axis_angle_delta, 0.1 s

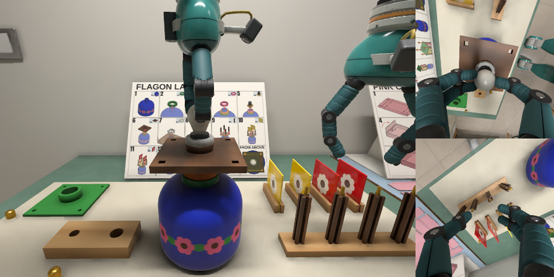R 465 -222 185, 0 2 -100, 46 89 2, 46, tips 0 -32 146, 12 31 147, -12 31 147. L 482 12 224, 0 0 -100, -99 -13 0, 25, tips 0 23 130, 12 -19 131, -12 -19 131. Base. Head 0 17. Camera 199 0 282, 96 0 -30, 0 -100 0

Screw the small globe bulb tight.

right position: 0.2 4.7 -2.0; rotation: 1.00 0.02 0.07 2.1; gripper: 3.0; thumb: 0.0 0.8 0.0; index: 0.0 -0.7 0.0; middle: 0.0 -0.7 0.0
left position: 0.0 0.0 0.0; rotation: -0.19 0.14 0.97 0.1; gripper: 2.9; thumb: 0.0 0.3 -0.1; index: 0.0 -0.3 -0.1; middle: 0.0 -0.3 -0.1
base: 0.0 0.0 0.0
